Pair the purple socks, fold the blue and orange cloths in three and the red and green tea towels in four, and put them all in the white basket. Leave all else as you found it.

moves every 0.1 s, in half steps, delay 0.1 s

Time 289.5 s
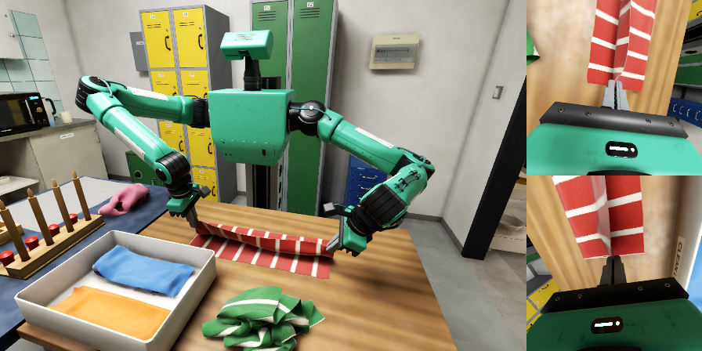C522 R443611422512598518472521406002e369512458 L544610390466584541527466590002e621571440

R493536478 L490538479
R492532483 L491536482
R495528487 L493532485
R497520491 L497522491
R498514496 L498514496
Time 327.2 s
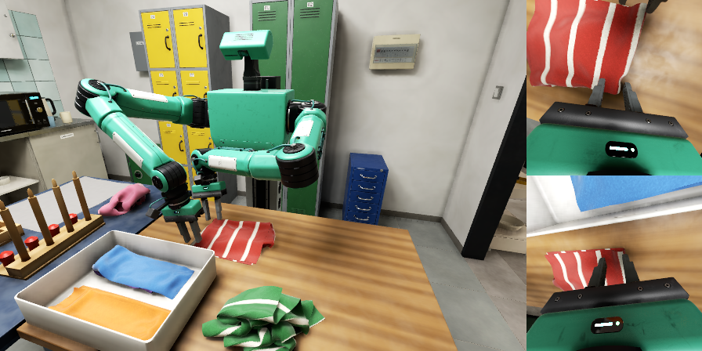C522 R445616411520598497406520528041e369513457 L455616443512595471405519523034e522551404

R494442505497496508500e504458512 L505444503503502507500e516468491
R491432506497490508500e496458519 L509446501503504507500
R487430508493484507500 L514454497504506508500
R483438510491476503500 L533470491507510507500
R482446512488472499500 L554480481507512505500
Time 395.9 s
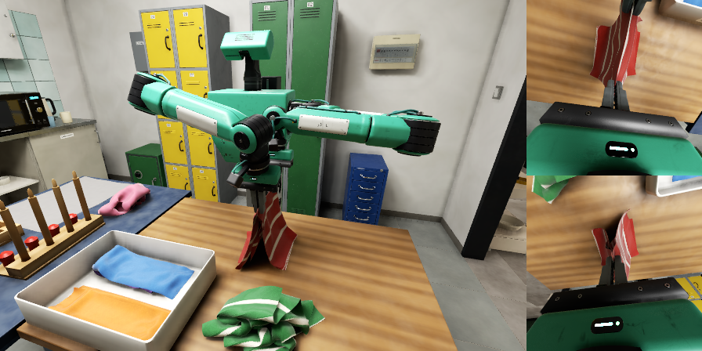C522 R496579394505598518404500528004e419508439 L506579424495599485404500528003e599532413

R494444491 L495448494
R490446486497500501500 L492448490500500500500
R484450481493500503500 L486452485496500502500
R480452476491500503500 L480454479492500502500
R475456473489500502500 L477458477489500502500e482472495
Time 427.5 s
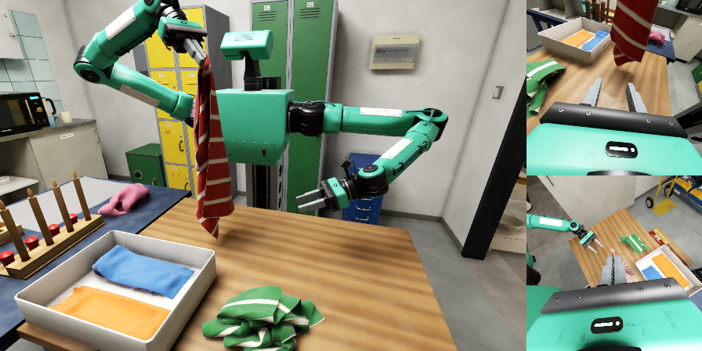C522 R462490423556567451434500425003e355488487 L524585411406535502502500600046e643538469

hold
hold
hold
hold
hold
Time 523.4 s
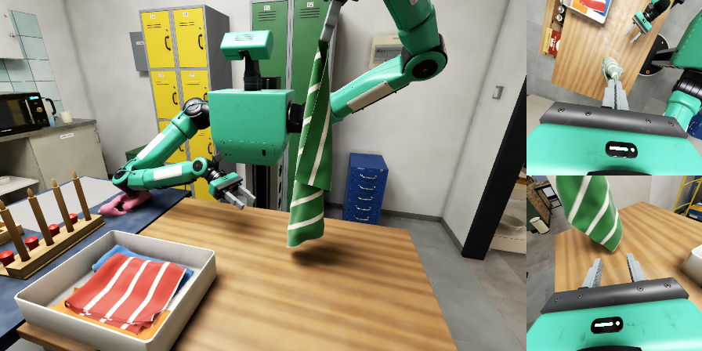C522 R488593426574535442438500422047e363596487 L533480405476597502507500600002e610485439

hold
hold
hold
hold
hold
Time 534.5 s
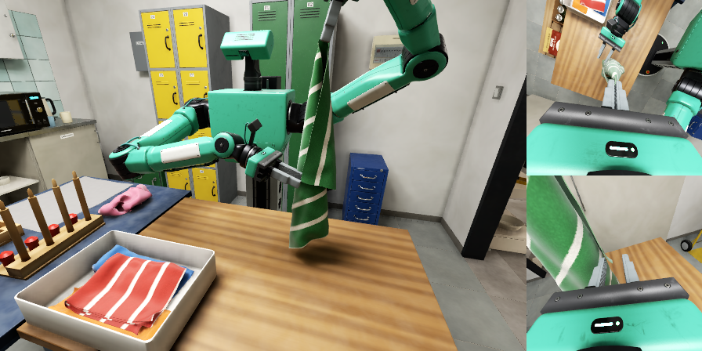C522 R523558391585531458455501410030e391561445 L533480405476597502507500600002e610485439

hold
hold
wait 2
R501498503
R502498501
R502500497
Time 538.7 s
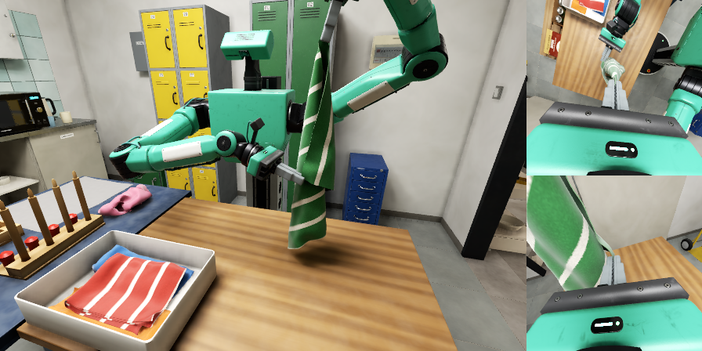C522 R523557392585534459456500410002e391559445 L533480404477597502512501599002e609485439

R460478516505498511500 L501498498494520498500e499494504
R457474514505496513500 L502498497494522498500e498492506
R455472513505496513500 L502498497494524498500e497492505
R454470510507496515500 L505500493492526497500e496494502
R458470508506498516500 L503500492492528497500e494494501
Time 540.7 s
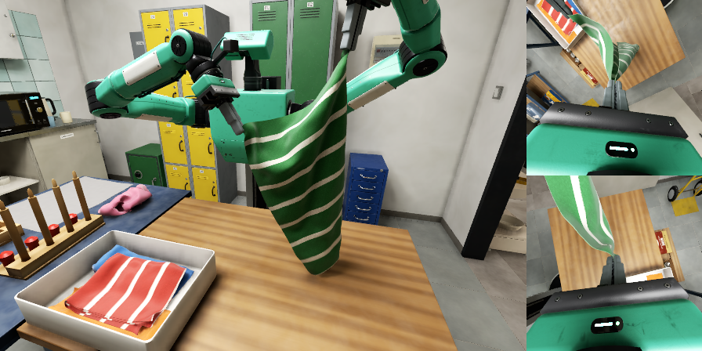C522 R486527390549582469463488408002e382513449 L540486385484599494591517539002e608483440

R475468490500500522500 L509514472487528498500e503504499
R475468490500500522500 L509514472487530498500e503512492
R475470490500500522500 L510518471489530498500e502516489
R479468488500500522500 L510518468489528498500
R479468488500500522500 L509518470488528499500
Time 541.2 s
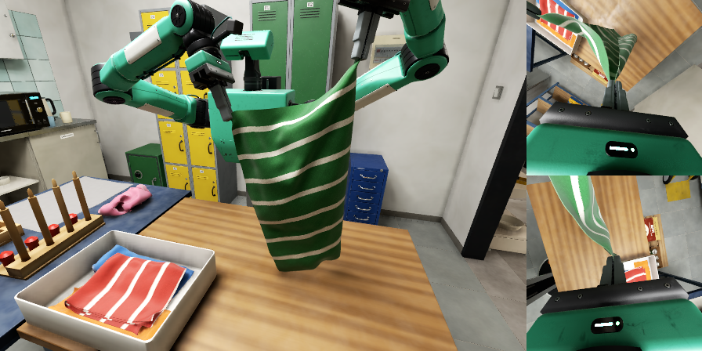C522 R480519387531590469466481408002e388502450 L544491377483598488598518512002e610485440

R481470489500500522500 L508518471487530498500
R481470489500500522500 L508518471487530498500
R482470490500500522500 L506518470487528498500
R485472490501500520500 L506518470487528498500
R488474489500502517500 L505518472488528496500
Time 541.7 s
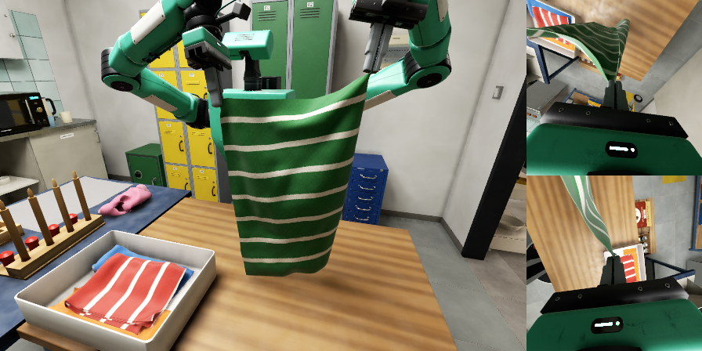C522 R475510383512595470471475408002e399491450 L546497367480596482597516480002e612491437

R488474489499502516500 L505518472486528495500
R488474492498502518500 L502518472486526495500e502510494
R489478495499504516500 L501514477488524496500e501508496
R492482497499502512500 L501512484489520498500e501508496
R495486497499502509500 L502510487491514499500
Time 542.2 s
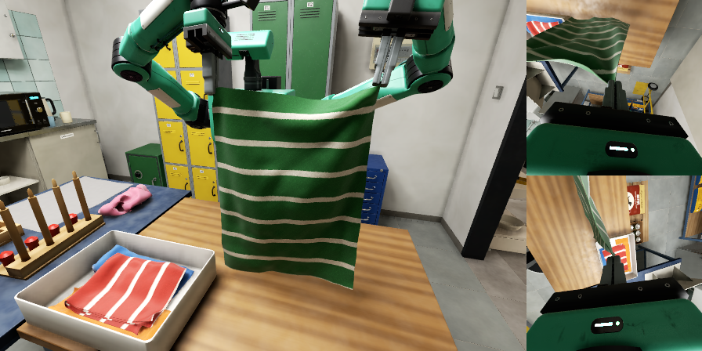C522 R473505380499595470472471408002e405486451 L547502360479595477591510459002e612494436

R497488498498502506500 L500506490494510498500
R497494501499500504500 L498500496497506498500
hold
L497496505
hold
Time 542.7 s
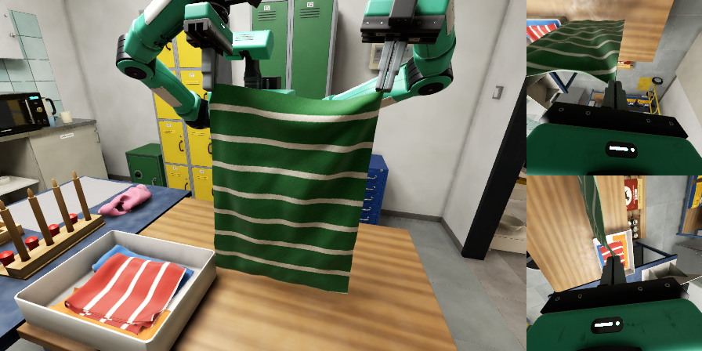C522 R473504379494595470473469409002e409484452 L548503357478594474588507453002e613495435

hold
R498498503
hold
hold
hold
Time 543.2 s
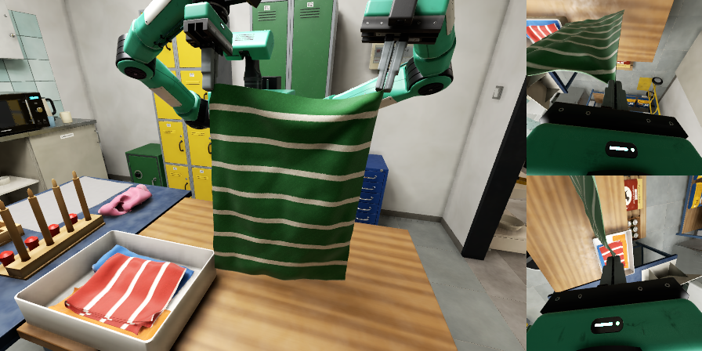C522 R473504379495595470473469409002e409484452 L548503358478594474588508453002e613495435

hold
hold
hold
hold
hold
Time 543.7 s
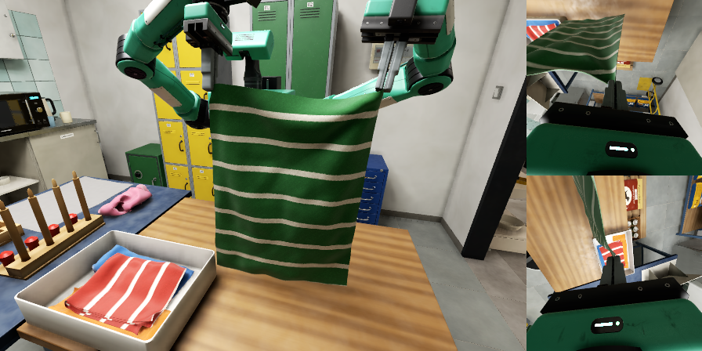C522 R473504379495595470473469409002e409484452 L548503358478594475588508453002e613495435

hold
hold
hold
hold
hold
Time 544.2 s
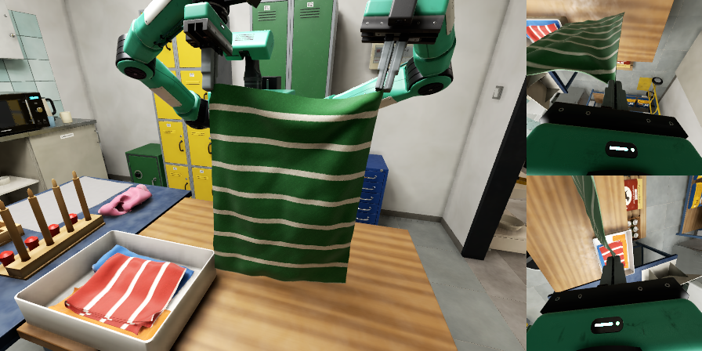C522 R473504379495595470473469409002e409484452 L548503358478594475588508453002e613495435

hold
hold
hold
hold
hold
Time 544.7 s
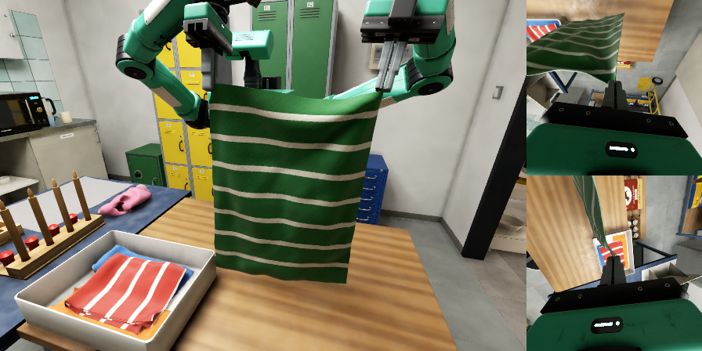C522 R473504379495595470473469409002e409484452 L548503358478594475588508453002e613495435

hold
R499502497498500499500 L501500496
R501506491499500497500 L502504489
R501514484498498496500 L505512482
R504524481498498496500 L506520480
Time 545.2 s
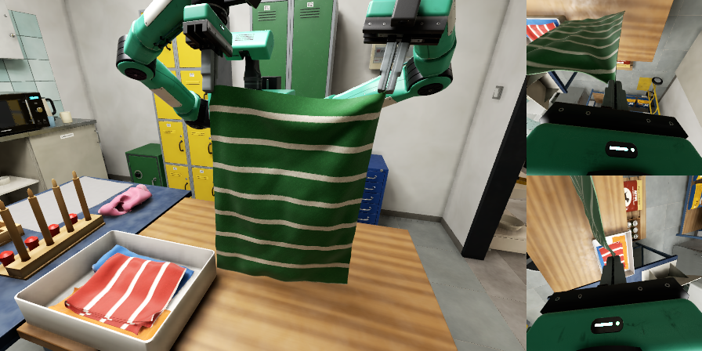C522 R473505377496595469473469409002e409486451 L549505355478594475588508453002e612496434

R501532488498498496500 L504530488
R500538500 L500536500
R500534517501500498500 L503532517500500500500
R506526531 L506526531503500499500
R509518540501500498500 L509520540e523512516
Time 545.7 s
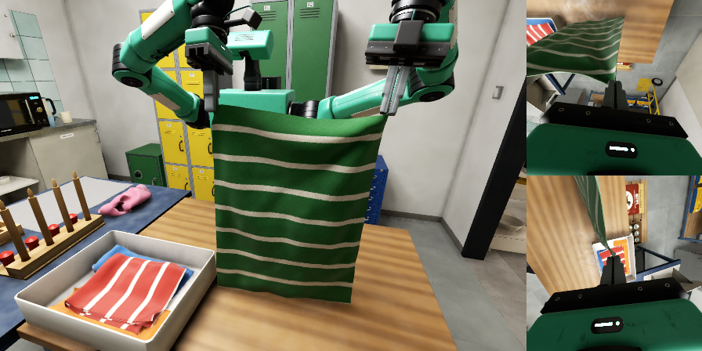C522 R474514376498595469473470408002e406490449 L550513355478594475588508453002e615500435

R511516544503500499500 L510516546503502499500
R510518546504500498500 L510518546504502498500
R511524544506500499500 L509522543506500499500
R509526540506500499500 L509524540506500499500
R510526538504500498500 L510526538
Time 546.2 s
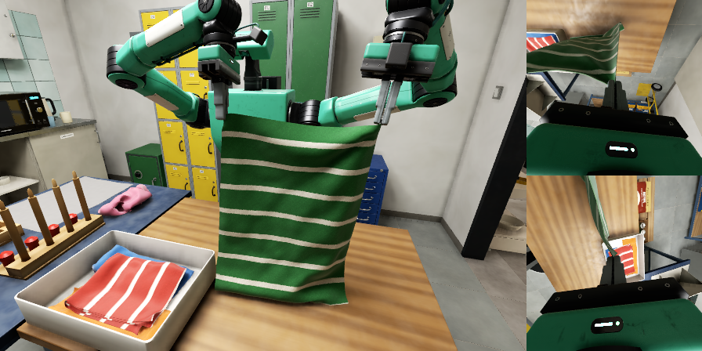C522 R477520387499596472473473408002e401491449 L553519365479595478588509454002e622504440

R510526538 L510528538504500498500
R508530537503500499500 L508528537
R507532536 L507530536503502499500
R508532535503500499500 L508532535503502499500
R508532535504500498500 L506532533506500499500e516516516
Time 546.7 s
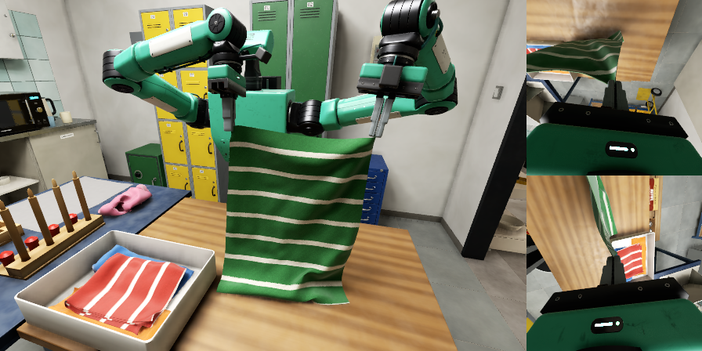C522 R480528396500597474473475407002e398494449 L555527375480596481588509453002e628510445

R508532535506500499500 L506532533e515512517
R506534533 L506534533504500498500
R507534532504500498500e495510497 L507534532504500498500
R508534530504500498500 L508534530
R507534529504500498500 L506534531503500499500
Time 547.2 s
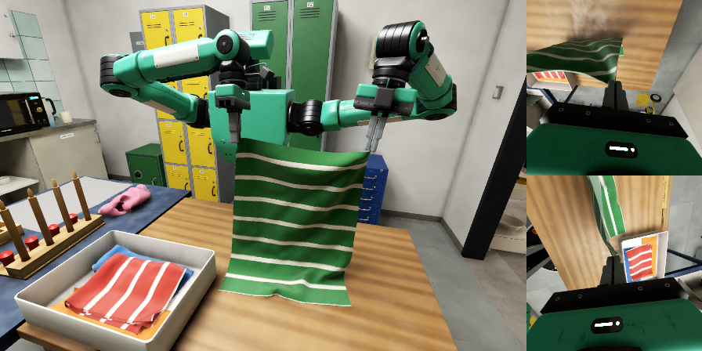C522 R482537404501598478472479406002e396497449 L558537382481597484588510454002e632515450

R507536532504498498500 L507536532506500499500
R506536531 L506534531
R506536531503500499500 L507534529504502498500
R507534532506500499500 L506534531504502498500
R507534532 L507534532
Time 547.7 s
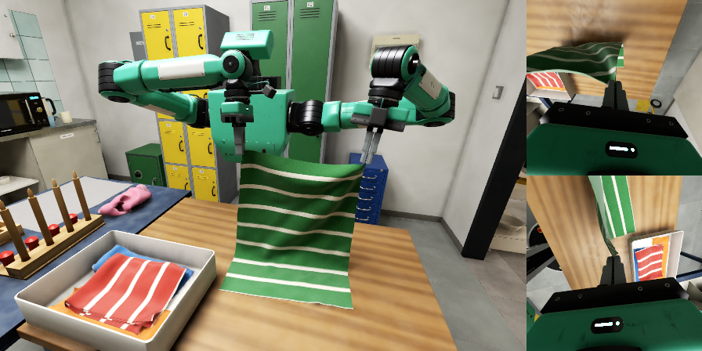C522 R484548411502598481472482406002e394501447 L560546390482598488588510454002e636522454

R507534532504500498500 L507534532504500501500
R507534532506500499500 L507534532506500499500
R507534532506500499500 L506534533507500497500
R508534535507500497500 L508534535507500497500
R509532536509500497500 L508532535508500498500
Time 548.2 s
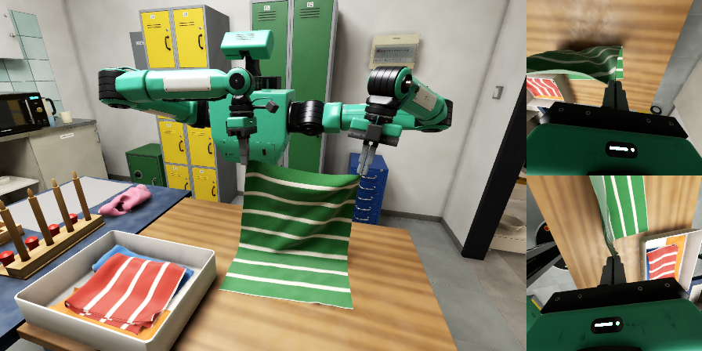C522 R487558420503599486472488405002e394507445 L562557399483598493588512455002e640529460

R509532536509500497500 L509530536509500497500
R509532536509500497500 L509530536509500497500
R508532537509500497500 L509532536509500497500
R508532537509500497500 L508532537509502497500
R508532537509498497500 L508530537509502497500
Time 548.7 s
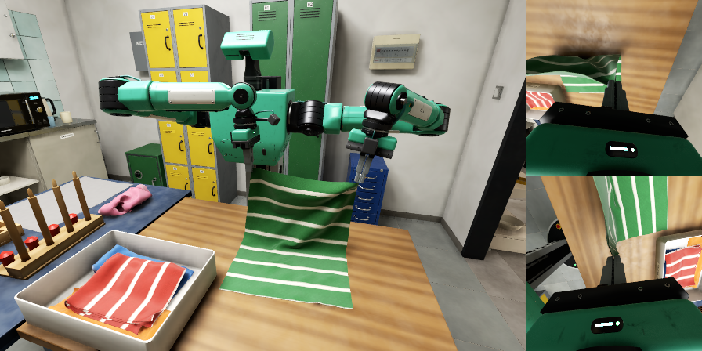C522 R489566428506600494472496404002e394511444 L565565407485599500589513456002e642533464

R509530536509498497500 L508530537509500497500
R509530536509500497500 L509530536509500497500
R509530536509500497500 L508530535509500497500
R506526533509500497500 L506526533508500498500
R505520528507500497500 L505520528507500497500
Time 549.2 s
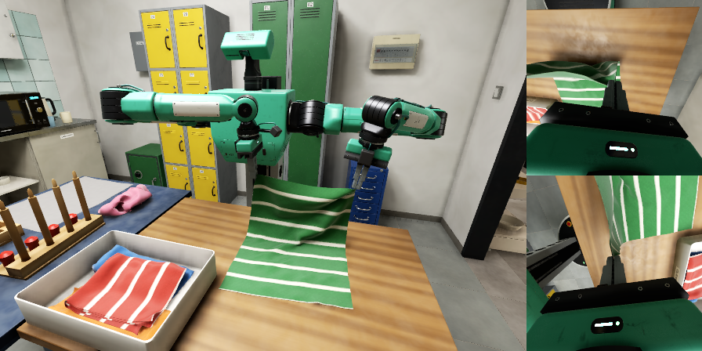C522 R492575437508600503472505404002e395518442 L567574416488599509589515457002e644537469

R504514522506500499500 L504514522504500498500
R503510517 L503508517504500498500
R500506510503500499500 L502504508
L499500504
hold
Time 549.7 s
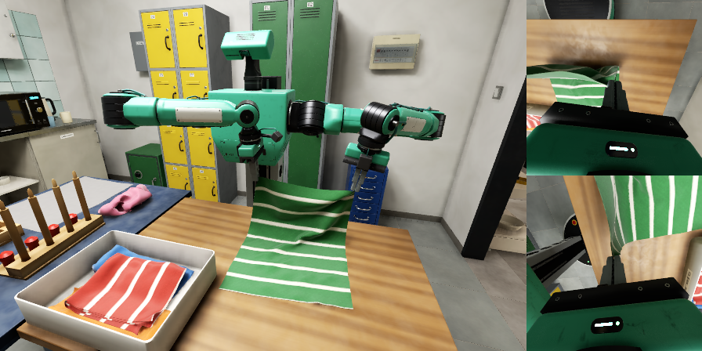C522 R493578441509599507472509404002e395521441 L568577420489599513589515458002e645538472

hold
hold
hold
hold
L500498500
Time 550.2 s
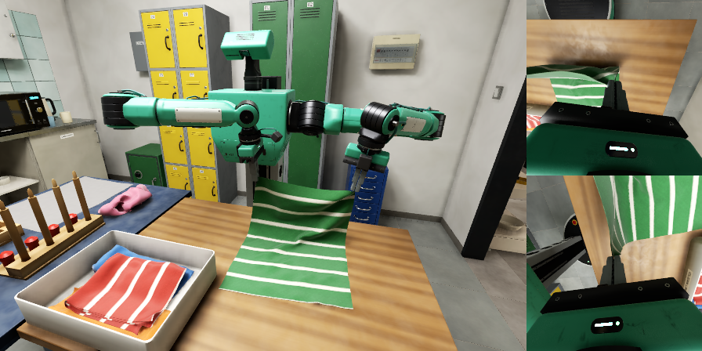C522 R493578441509599507472509404002e395521441 L568577420489599513589515458002e645538472

hold
hold
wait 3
R496498495 L496498499
R492498487501498498500 L495498497
R486500478502498497500 L493500493503498499500
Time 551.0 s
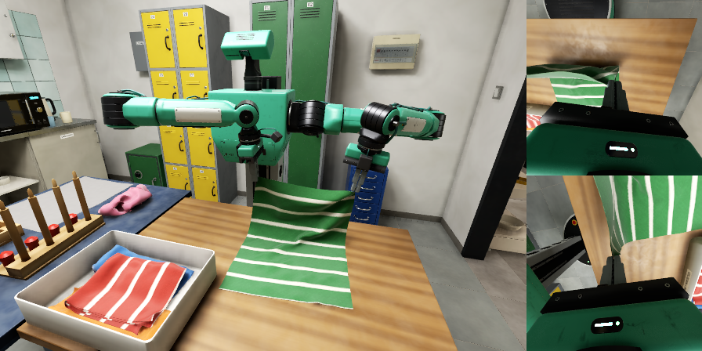C522 R492578440509599507473510404002e395522442 L568577419489599513589515458002e644538471

R483502471502496497500 L491502489506496499500
R483502464502494497500 L487504484
R481504460503494495500 L486506481504498498500
R482506459505496496500 L489508478504496498500
R482506459 L487508474506498499500
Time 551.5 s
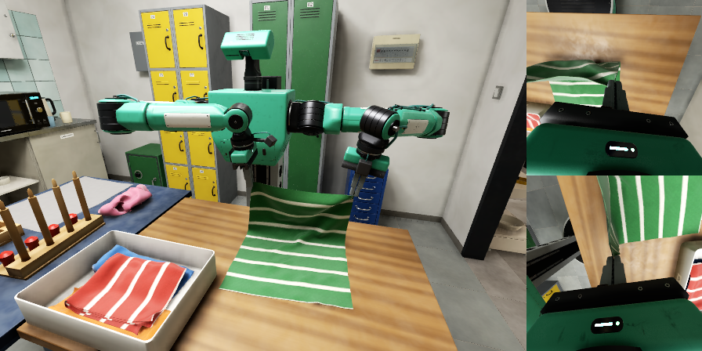C522 R488579429512599511477514404002e390526443 L565579414490598517591516461002e642534464

R485508458501498498500 L487510469506498499500
R485512458501498498500 L488512465e478474461
R484516460503498499500 L487512462503498499500
R486516461503500499500 L486512461503500499500
R487516462502500497500 L486516461503500499500
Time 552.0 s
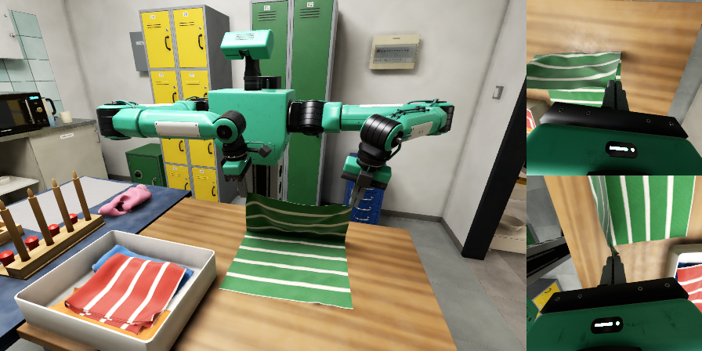C522 R484583418513598514478516404002e390530442 L562583404491597521591517463002e637528454

R489518463502498497500 L488516460503498499500
R487518462 L488518460504498501500
R487520462502500501500 L490520462
R489522463502500501500 L489520463503500499500
R489524463 L489522463504498498500e470484460
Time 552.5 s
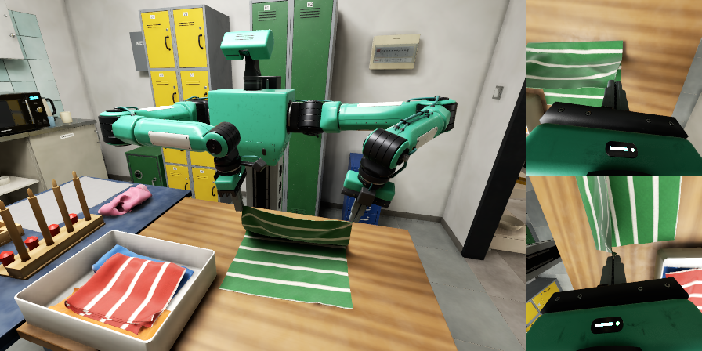C522 R482588408514598516479519404002e391533442 L560588394490596524592518464002e632526446

R488526465500498500500e513508495 L489524463
R488526465e513510495 L489524463503498499500
R489526466500498500500 L491526467
R491528467 L491528467503500499500
R490530469 L490530469503500499500
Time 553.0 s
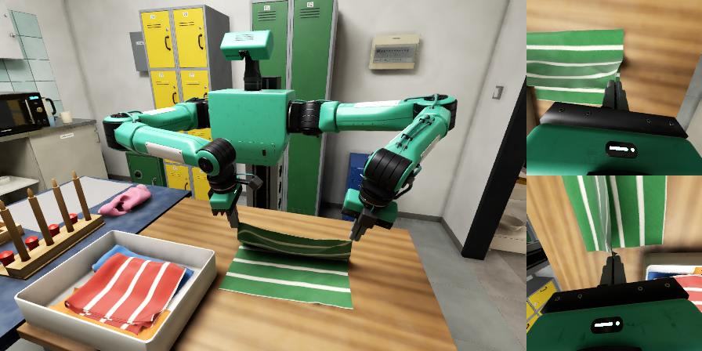C522 R479596398513598517480520404002e394536440 L557595383491596528592519466002e625524437

R490530469500500500500 L490528469503500499500
R490530469 L490528469503498499500
R492530470500498500500 L490530469503498499500
R490532469 L493532468503500499500
R490532469501500503500 L492530470503500499500e468522468
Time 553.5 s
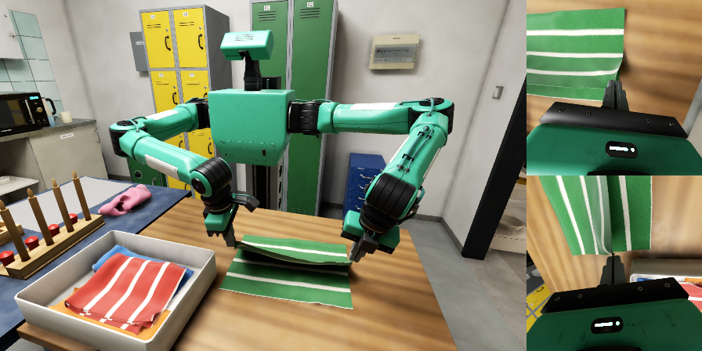C522 R477604389513598518481520404002e398541439 L555604374491594532593519468002e617525428

R490532472 L490530472
R490532472 L492534473501500498500
R491534474 L492534473503500499500
R493534475499498502500 L492532473504500498500
R492530480501498503500 L495530479504500498500
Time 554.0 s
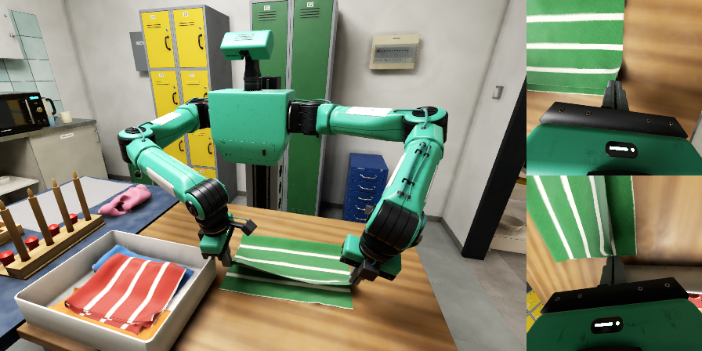C522 R475614381512598519481521404002e404546438 L553614366491593535593520468002e610530421

R494524484501500503500 L496526485
R495518489 L495518489503500499500
R499512494499500502500 L497512493
R498504499
R499500502 L499500502
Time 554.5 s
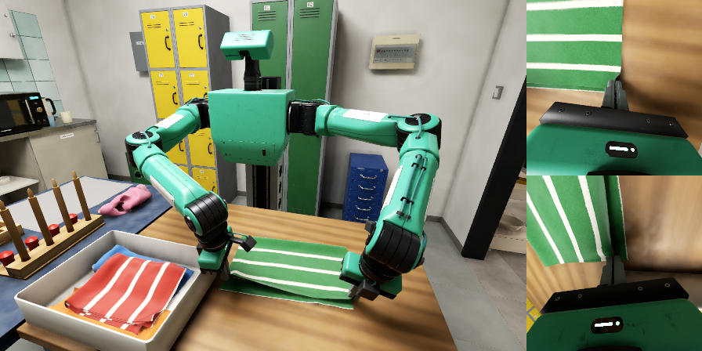C522 R474619377509598519481520404002e409549437 L552620362493593537593520469002e603534416

hold
hold
R496498502 L496498502
R495500504
R492500504 L493500503
R492500504 L492500504
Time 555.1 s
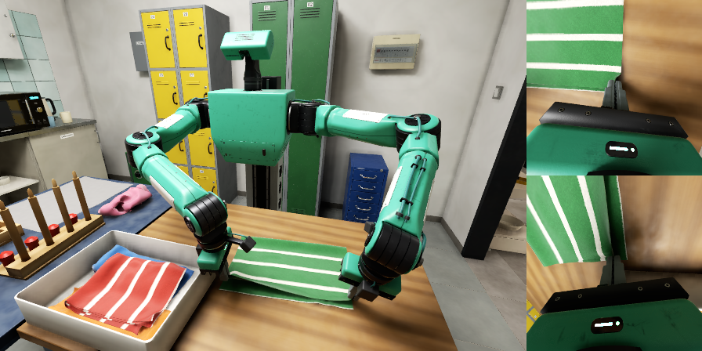C522 R473620377509598519481520404002e409550437 L552620362493593537593520469002e603534416

R492500504 L492502504
R492500504 L495500504
R495500504 L495500504
R495500504
hold
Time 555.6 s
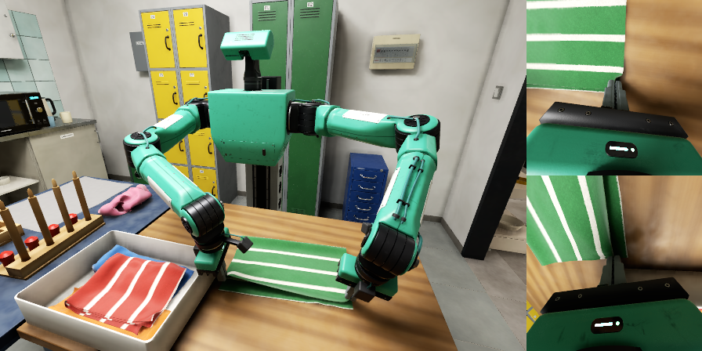C522 R472620377509598519481520404002e408550438 L550621362493593537593520469002e602535416

L499498502
hold
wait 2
R499496502500500500517 L499496502500500500516
hold
R498494499 L500494500
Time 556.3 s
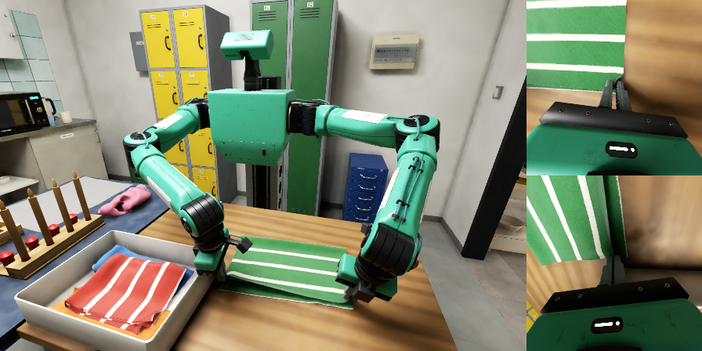C522 R472620377509598519481520404019e408550438 L550621362492593537593520469018e602535415

R498492499 L501494498
R498490499 L502492497
R497492501 L501492498
R497492501 L500492500
R498494499 L500492500
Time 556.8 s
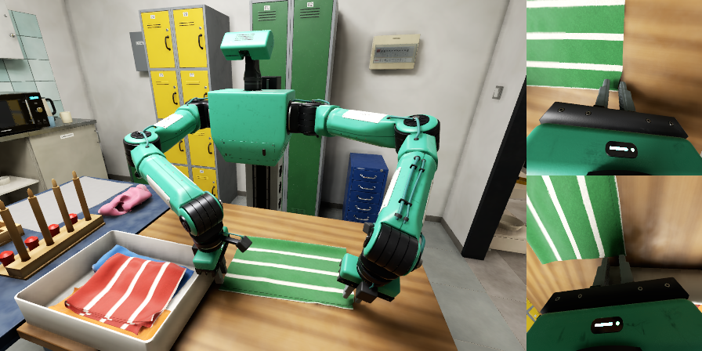C522 R471619376509598519481520404019e408549437 L551620361492593537593520469018e602535415

R498494499
L500494500
hold
hold
hold
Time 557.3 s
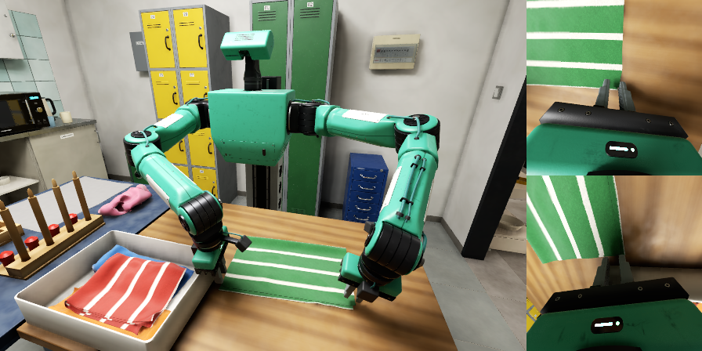C522 R471618376509598519481520404019e408549437 L551619361492593537593520469018e602534415

R499488502 L502490501e490494493
R497476501 L503478499
R497464501500502500500 L504466498498496499500
R497460501500506500500 L506458499498492496500
R499456502497512501500 L507456505496484495500
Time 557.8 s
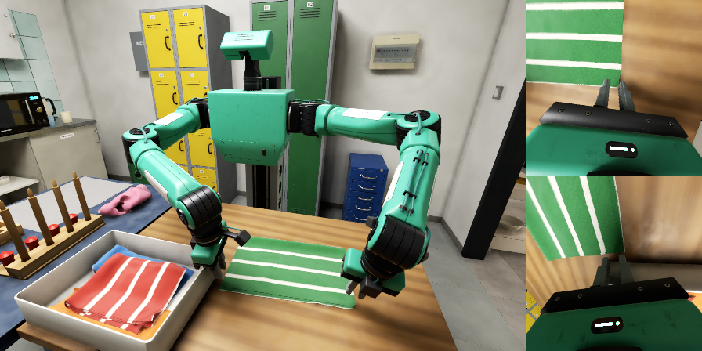C522 R471612375510598519479520404019e407546437 L552613360492593536594519471018e603531416

R499458502496518502500 L506456509492478494500
R499458504495522504500 L506458516490474493500
R500462507495524504500 L506458523490472493500e529476522
R500466507496524502500 L505464532493472493500
R500470507496522502500 L503466538493474493500
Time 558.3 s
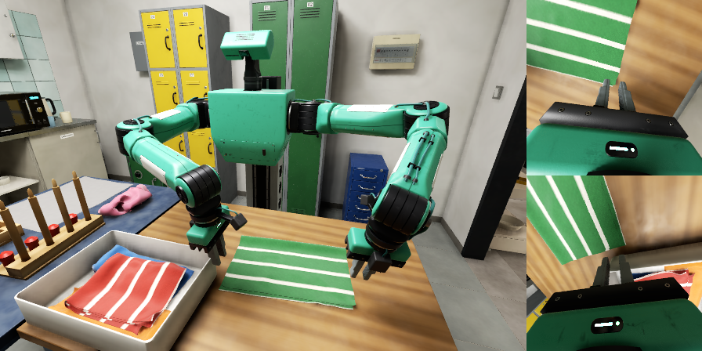C522 R471603376510599513462516409019e404540438 L554604363491596528599512491018e610527422

R499478509496518502500 L504476539493478493500
R499484509496514502500 L502480536493482495500
R500490507497512501500 L501486530495486497500
R498494506497508501500 L499490523497490498500
L498496513
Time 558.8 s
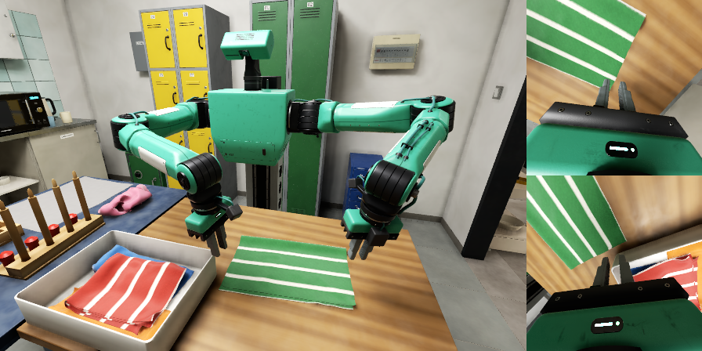C522 R471599377510599508449512415019e400536439 L555599372492598520599507508018e620524430

R498498503
hold
hold
R501498503500502500539 L498496506500494500540
R501498503499506502500 L498494511499486497500
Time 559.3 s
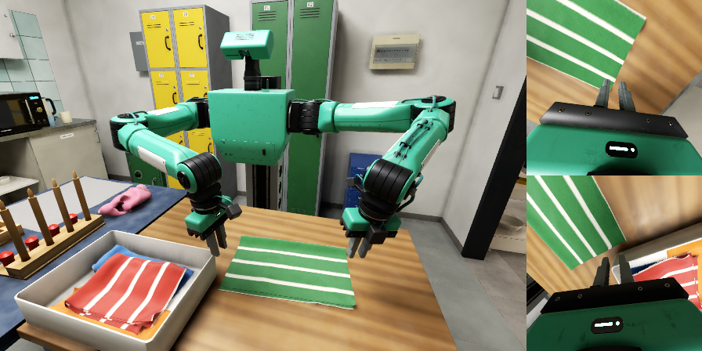C522 R471599377510599508448512415019e400536439 L555599373491598520599507509018e620524431

R503498502499508502500 L494492515499478497500
R504498501497510501500 L492492519498472496500e504494505
R506498502497512501500 L491492520498468496500e506488509
R506498502496514502500 L490492522496464495500e508494510
R507498500498514503500 L490492525497462493500
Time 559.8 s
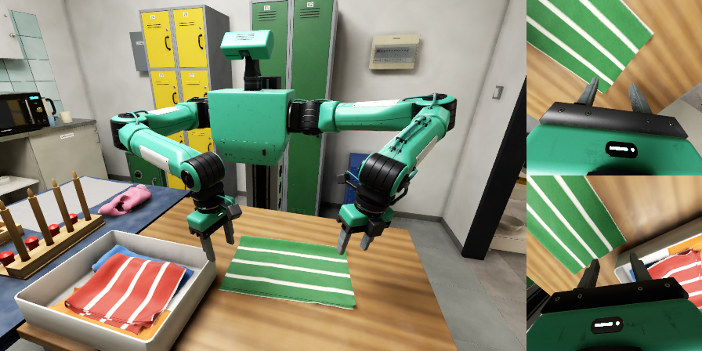C522 R473599377509599506441510420058e400536438 L553597376490598517594504532058e622523433

R507496500498514503500 L490492525499462494500
R509496501496514502500 L489494524498462496500
R509498501496514502500 L487496523496462495500
R510498500498514503500 L489496524497464493500
R512498501499514502500 L489496524499464494500
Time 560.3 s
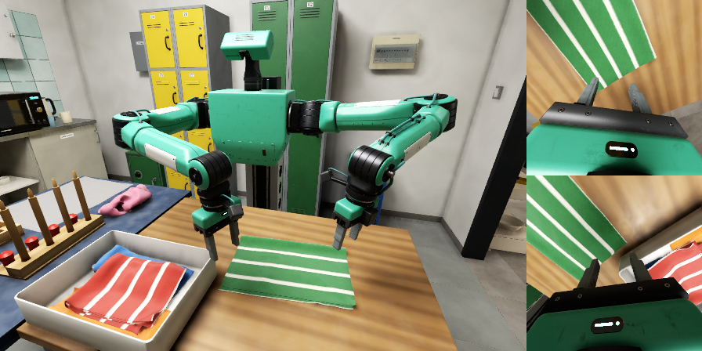C522 R475599376507600502430506428058e402535438 L551596382490599511577501563058e625523437

R512498501497514501500 L489496524499462494500e502490504
R512498501496514502500 L486496524498462496500
R512498501496514502500 L484496523498462496500
R513498499496516502500 L486498524498462496500
R516500499497518501500 L486500524498462499500
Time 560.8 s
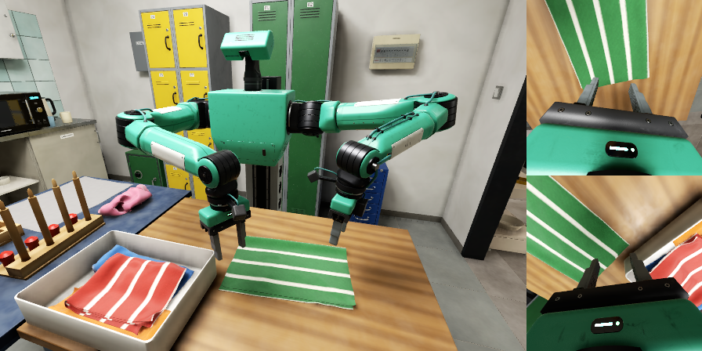C522 R479599376505600498422503438058e405534437 L547596388492599506551499586058e626522438

R516500499497518501500 L485502526498462499500
R514502500496518502500 L483502525498462499500
R517502500496520502500 L483502525498462499500
R519504501497520501500 L482504526499462502500e497494498
R520504499497518501500 L483506525497462501500
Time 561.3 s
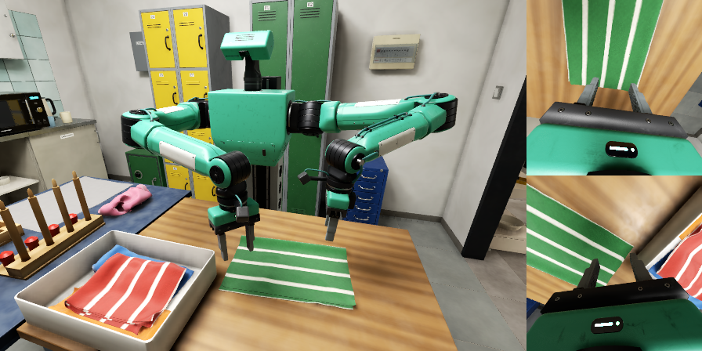C522 R484600375503600495411500454058e410533436 L543597394492600501515500599058e627522439

R520504499494518501500 L480506525497462501500
R520506499494520501500 L480508525498462499500
R521506498497520501500 L481508524500462500500
R521506498497520501500 L480508522499462502500
R523506499496518502500 L480508522497462501500
